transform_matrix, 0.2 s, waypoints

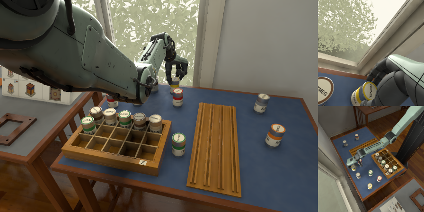R 826 111 88, 0 0 -100, 96 -28 0, 48, tips 20 22 149, 31 89 150, 8 90 150, -14 49 80. Base. Camera -22 -220 622, 71 35 -61, 43 -90 -3
matrix: 0.282 0.959 -0.004 0.826 0.959 -0.282 0.002 0.111 0.001 -0.004 -1.000 0.088; gripper: 0.048; thumb: 0.020 0.022 0.149; index: 0.031 0.089 0.150; middle: 0.008 0.090 0.150; ring: -0.014 0.049 0.080
base: 0.000 0.000 0.000

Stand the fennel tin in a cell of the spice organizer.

matrix: 0.283 0.959 -0.001 0.826 0.959 -0.283 0.002 0.111 0.002 -0.002 -1.000 0.085; gripper: 0.040; thumb: 0.020 0.026 0.149; index: 0.031 0.084 0.150; middle: 0.008 0.085 0.150
